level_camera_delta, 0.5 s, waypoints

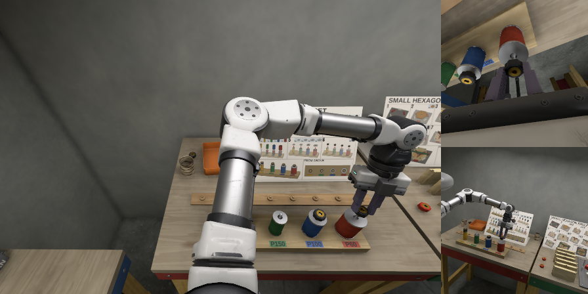R 393 477 287, -6 96 -28, 98 0 -20, 29. Base. Head 0 41. Camera 633, 0 66 75, 100 0 0

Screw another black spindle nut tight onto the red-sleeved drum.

R500520499500500500471 B500500500 E496501
